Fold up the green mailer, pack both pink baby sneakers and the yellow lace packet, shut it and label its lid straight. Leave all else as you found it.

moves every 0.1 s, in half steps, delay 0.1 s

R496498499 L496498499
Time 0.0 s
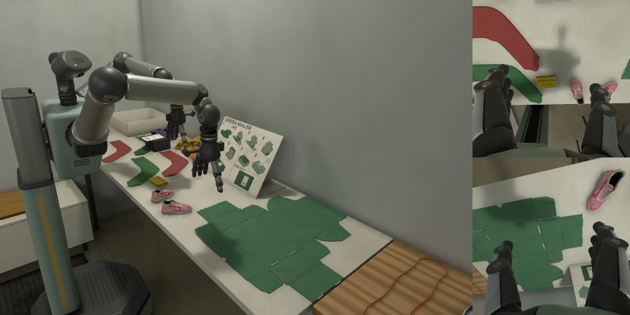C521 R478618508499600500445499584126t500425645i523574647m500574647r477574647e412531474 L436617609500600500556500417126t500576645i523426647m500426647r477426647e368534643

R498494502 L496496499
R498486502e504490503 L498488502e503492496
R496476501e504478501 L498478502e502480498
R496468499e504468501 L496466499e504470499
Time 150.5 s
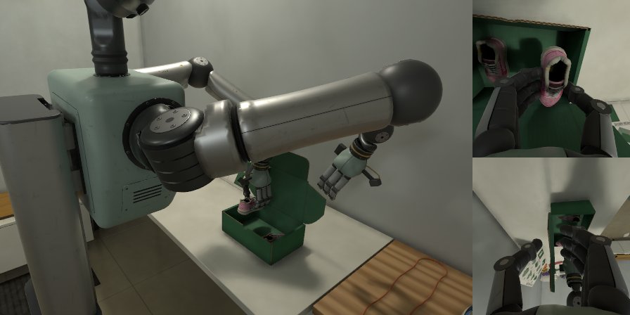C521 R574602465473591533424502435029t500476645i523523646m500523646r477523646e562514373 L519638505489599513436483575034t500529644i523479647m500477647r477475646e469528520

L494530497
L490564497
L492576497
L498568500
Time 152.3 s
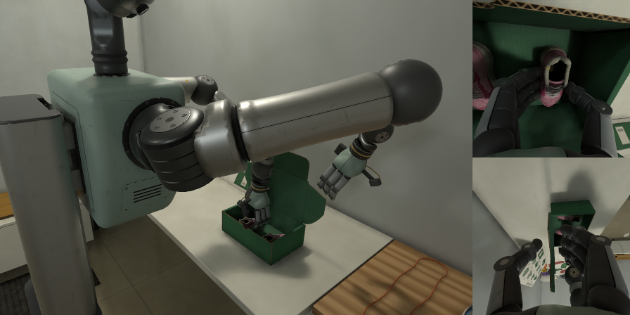C521 R574602465473591533424501435029t500476645i523523646m500523646r477523646e562514373 L519656503489599513436483575037t500531645i523478647m500476647r477474646e473540516

L510434485t500503500i500497500m500497500r500497500
L512406485t500507499i500492499m500492499r500493500
L508390489t500510500i500486500m500488500r500490501
L480422515498512500500t500512500i500484500m500487500r500488501e475444521
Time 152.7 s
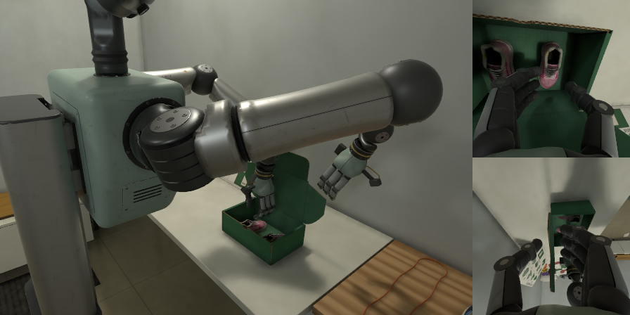C521 R574602465473590533424501435029t500476645i523523646m500523646r477523646e562514373 L522638500489599513436483575049t500536645i523471647m500469647r477469646e472529517

L449464548494526499500t500512500i500485500m500487500r500487500e449458548
L424496572492536497500t500513501i500487500m500487500r500487500
L412510585490540497500t500513500i500488500m500488500r500487500
L412510585490542497500t500513500i500488500m500488500r500488500
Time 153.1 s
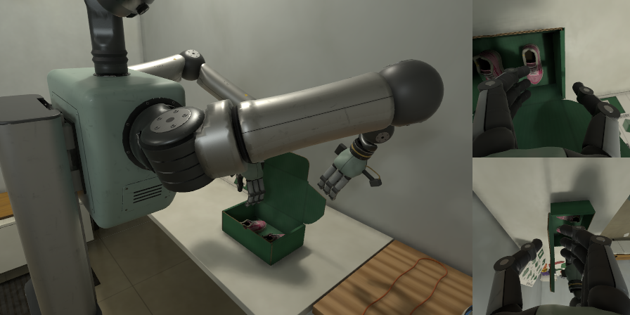C521 R574602465473591533424501435029t500476645i523523646m500523646r477523646e562514373 L508634514493599510456488589078t500549645i523454647m500454647r477454647e456522531

L419504576492540497500t500513500i500488500m500488500r500488500
L422500572492538497500t500512500i500489500m500489500r500490500e398504553
L424498570492538497500t500507500e397520546
L423500574492538497500t500503499i500496499e396524538
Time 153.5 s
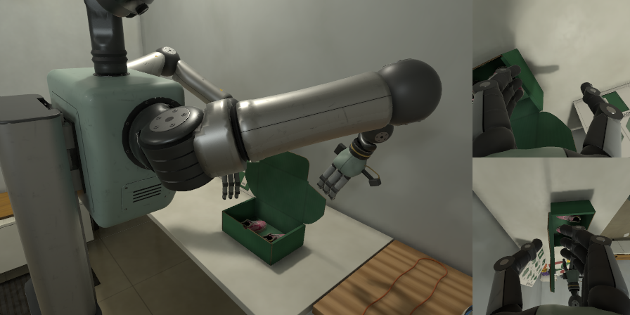C521 R574602465473591533424502435029t500476645i523523646m500523646r477523646e562514373 L491635530498600505484495599103t500562645i523441647m500441647r477441647e432523543

L423500576492538497500t500499499i500499499e395526530
L421500574494528497500e400524521
L420500570496514499500
L420500568498496500500
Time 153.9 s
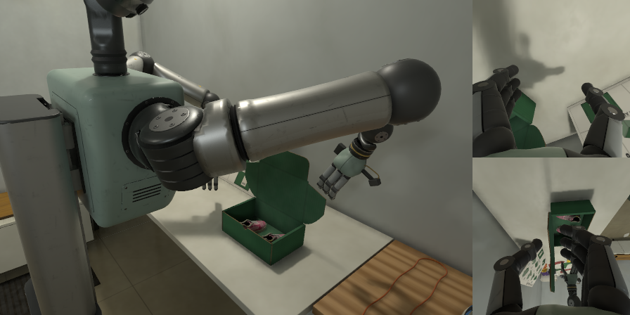C521 R574602466473591533424502435029t500476645i523523646m500523646r477523646e562514373 L474636547500600500504500600103t500561645i523440647m500440647r477440647e409527549

L420498566500480500500e421522501
L421498564500472500500e424524498
L418498566502468502500
L416498567502468502500
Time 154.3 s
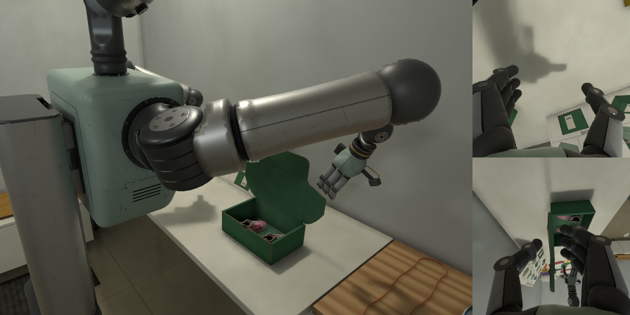C521 R574602466473591533424502435029t500476645i523523646m500523646r477523646e563514373 L456636561500600499485501599103t500561645i523440646m500440647r477440647e391531548

L418498566502470500500
L421498564500472500500
L418498566500472500500
L421498564502474500500
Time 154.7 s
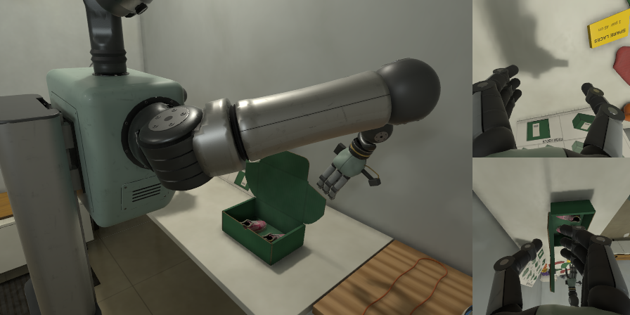C521 R574602466473591533424502435029t500476645i523523646m500523646r477523646e563514373 L438636576500600499464501593103t500561645i523440646m500440647r477440647e378534545

L421498564502472502500
L419496564500472502500e483500494
L419496564500472500500e491498495
L423500564502472500500
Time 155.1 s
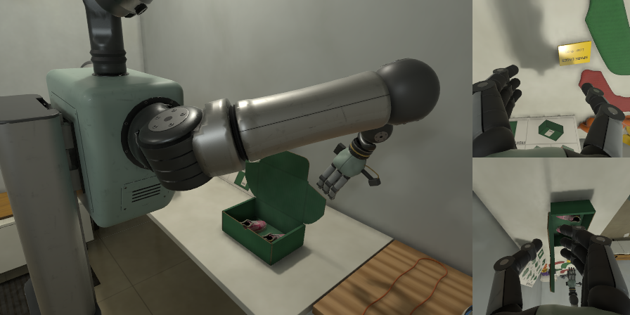C521 R574602466473591533424501435029t500476645i523523646m500523646r477523646e562514373 L420636591500600499445501583103t500561645i523440646m500440647r477440647e373535543

L432512553502476500500
L464544525
L498568498502500500500
L510552489
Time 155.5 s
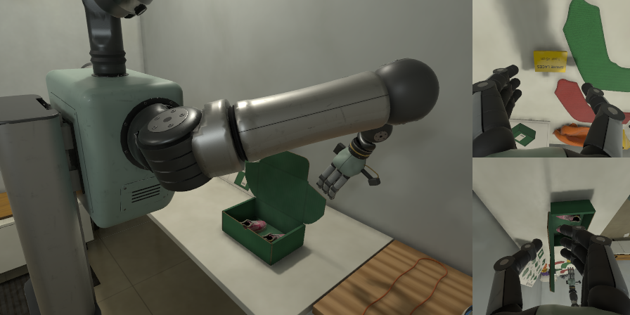C521 R573601466473591533424502435029t500476645i523523646m500523646r477523646e562514373 L412645598500600499437501577103t500561645i523440646m500440647r477440647e374538544

hold
L501498496500500500500
L499496496
hold
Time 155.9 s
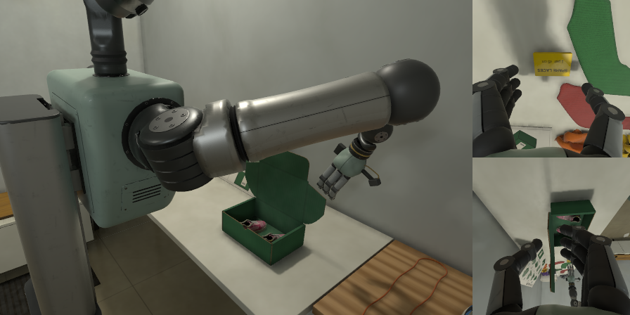C521 R574602466473591533424502435029t500476645i523523646m500523646r477523646e562514373 L412647598500600499437500578103t500561645i523440646m500440647r477440647e375538544

hold
hold
L501496496
L503496494
hold
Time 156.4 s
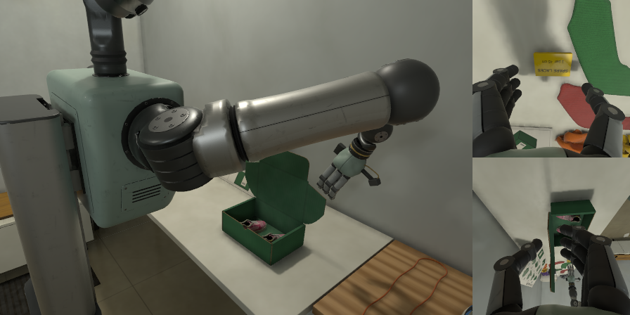C521 R574602466473591533424501435029t500476645i523523646m500523646r477523646e562514373 L413647598500600499437500578103t500561645i523440646m500440647r477440647e375538544

L501496496
hold
hold
L495538489500490500500
L493576481500484500500
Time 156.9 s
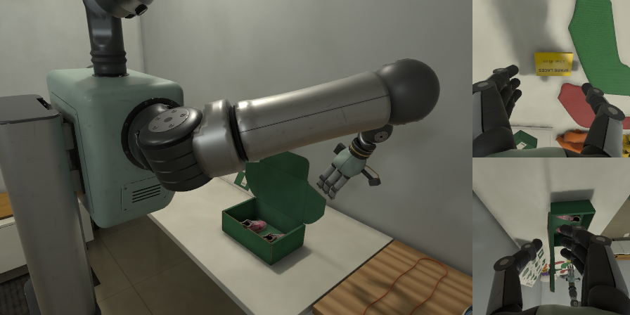C521 R574602466473591533424502435029t500476645i523523646m500523646r477523646e562514373 L413650597500600499435500576103t500561645i523440646m500440647r477440647e376539545

L496578487e524538505
L500556498502500500500e524536505
L500534500
L500516498
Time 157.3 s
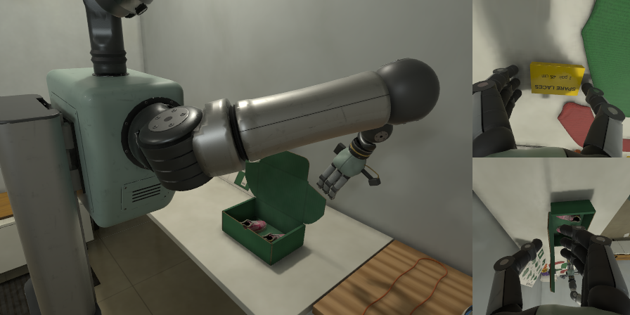C521 R574602466473591533424501435029t500476645i523523646m500523646r477523646e562514373 L412664596499600500432500574103t500561645i523440646m500440647r477440647e380546545

L501504496
hold
Lr500500499
hold
Lt500498500i500502500m500501499
Lt500495500i500505500m500504499r500504500
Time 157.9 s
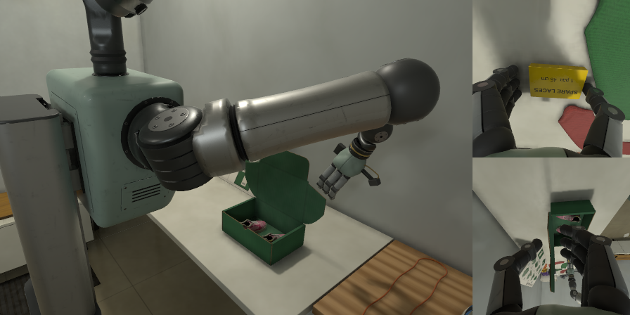C521 R574602466473591533424501435029t500476645i523523646m500523646r477523646e562514373 L412665596500600500432500574103t500561644i523441646m500440647r477440646e380546545

Li500505500m500505500r500506500
Li500506500m500506500r500506500
L500498498i500506500m500506500r500506500
Lt500498500i500506500m500506500r500506500
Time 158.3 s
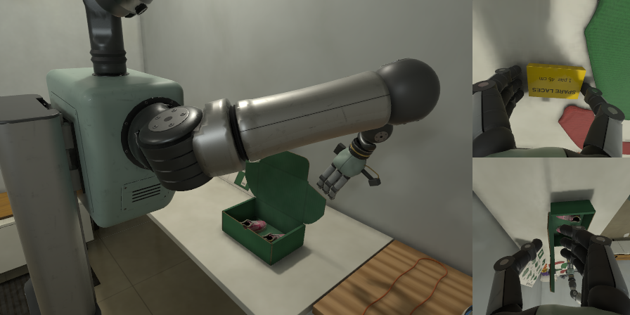C521 R574602466473591533424502435029t500476645i523523646m500523646r477523646e562514373 L412664596500600500432500574094t500557644i523446646m500446646r477446646e380546545

Lt500497500i500506500m500506500r500506500
L498498498500500500500t500497500i500506500m500506500r500506500
Lt500496501i500506501m500506501r500506501
Lt500496501i500506501m500506501r500506501
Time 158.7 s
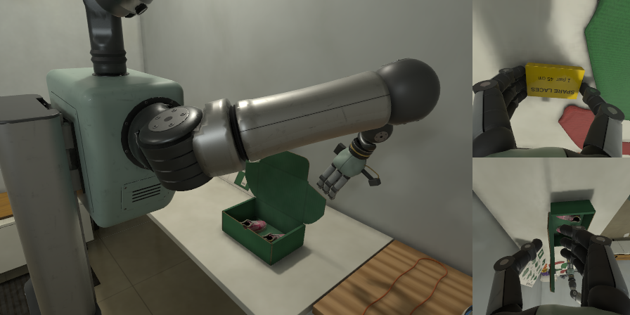C521 R574602466473591533424502435029t500476645i523523646m500523646r477523646e562514373 L412664596500600499432500574085t500555645i523452646m500452646r477452646e380546545

Lt500495500i500506500m500506500r500506500
Lt500499500i500501500m500505500r500505500
Lt500498500m500500499r500501500
Lt500494500i500501500m500501500r500501500
